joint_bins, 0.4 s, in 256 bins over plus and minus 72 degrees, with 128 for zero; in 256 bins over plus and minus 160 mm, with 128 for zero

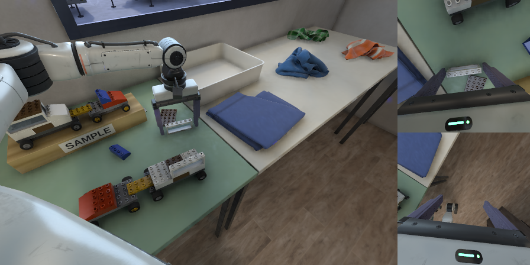R joints 132 37 -116 69 -60 104 -149, 510 -290 308, 0 0 -100, -4 -100 0, 128. L joints 90 45 -97 84 91 -83 -98, 528 278 20, 0 0 -100, -69 72 0, 116. Torso joints 274. Base. Head 24 46. Camera 143 32 463, 63 28 -73, 40 -92 0

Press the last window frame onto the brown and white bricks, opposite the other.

128 128 128 128 128 128 128 255 128 128 128 128 128 128 128 166 128 128 128 128 128 128
